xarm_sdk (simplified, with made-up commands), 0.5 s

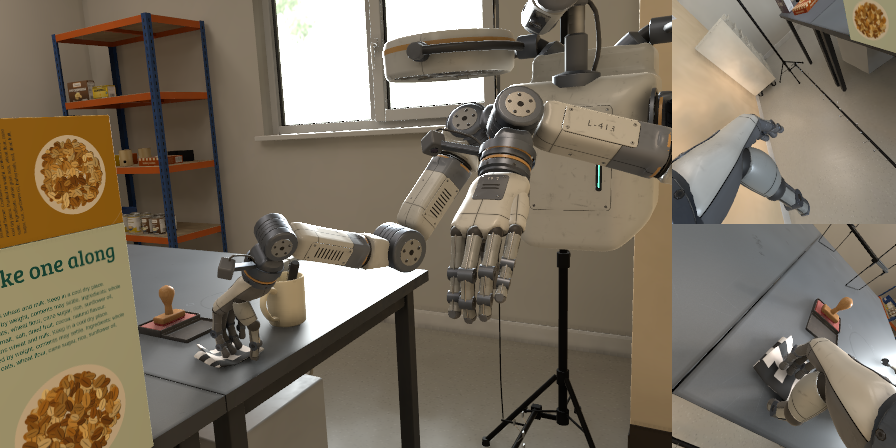R 459 -466 758, 0 8 -100, -1 -100 -8, 46, tips 15 17 124, 21 77 125, 4 77 125, -12 77 122, -28 79 109. L 531 -16 930, 0 0 -100, -100 0 0, 96, tips 15 12 123, 21 -106 124, 4 -106 125, -13 -107 122, -28 -104 102. Camera 1153 202 1136, -82 -54 -17, -54 84 -7
right.set_servo_cartesian([458.5, -465.9, 757.6, -175.3, 0.2, -0.3])
right.set_gripper_position(405)
right.move_thumb(15.3, 16.6, 124.2)
right.move_index(20.8, 77.4, 125.2)
right.move_middle(4.0, 77.4, 125.1)
right.move_ring(-12.5, 77.3, 121.7)
right.move_little(-27.6, 79.5, 109.4)
left.set_servo_cartesian([531.0, -15.8, 930.5, 180.0, 0.0, -90.0])
left.set_gripper_position(850)
left.move_thumb(15.0, 12.0, 123.1)
left.move_index(21.1, -105.6, 124.2)
left.move_middle(4.0, -106.2, 125.3)
left.move_ring(-12.6, -106.9, 121.5)
left.move_little(-28.2, -104.4, 102.2)

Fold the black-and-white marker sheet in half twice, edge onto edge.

right.set_servo_cartesian([458.4, -462.9, 757.2, -175.2, 0.0, -0.6])
right.set_gripper_position(460)
right.move_thumb(15.2, 14.2, 124.3)
right.move_index(21.7, 82.3, 125.1)
right.move_middle(4.1, 79.6, 125.1)
right.move_ring(-12.5, 80.0, 121.7)
right.move_little(-27.6, 81.9, 109.4)
left.set_servo_cartesian([531.0, -15.9, 930.5, 180.0, 0.0, -89.9])
